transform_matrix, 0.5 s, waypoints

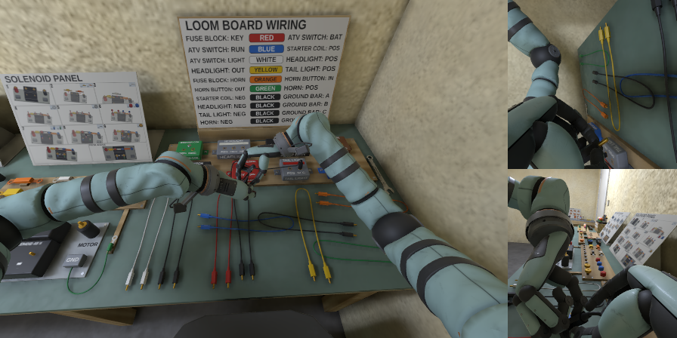R 449 -3 138, -55 40 -74, 42 89 17, 13, tips 13 22 104, 13 57 105, 5 37 61. L 440 0 117, 64 -30 -71, 42 91 0, 1, tips 14 -27 90, 16 -44 92, 6 -38 53. Base. Head -3 43. Camera 123 -4 545, 67 -4 -74, -5 -100 1
right matrix: -0.726 0.417 -0.547 0.449 0.214 0.892 0.397 -0.003 0.654 0.171 -0.737 0.138; gripper: 0.013; thumb: 0.013 0.022 0.104; index: 0.013 0.057 0.105; middle: 0.005 0.037 0.061
left matrix: -0.644 0.420 0.639 0.440 0.297 0.907 -0.297 0.000 -0.705 -0.002 -0.709 0.117; gripper: 0.001; thumb: 0.014 -0.027 0.090; index: 0.016 -0.044 0.092; middle: 0.006 -0.038 0.053
base: 0.000 0.000 0.000
head: -0.052 0.748

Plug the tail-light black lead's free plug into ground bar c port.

right matrix: -0.726 0.416 -0.547 0.447 0.213 0.893 0.397 -0.002 0.654 0.172 -0.737 0.138; gripper: 0.005; thumb: 0.013 0.027 0.104; index: 0.013 0.052 0.105; middle: 0.005 0.037 0.063
left matrix: -0.644 0.420 0.640 0.441 0.296 0.908 -0.297 0.000 -0.705 -0.002 -0.709 0.118; gripper: 0.000; thumb: 0.017 -0.046 0.079; index: 0.020 -0.026 0.077
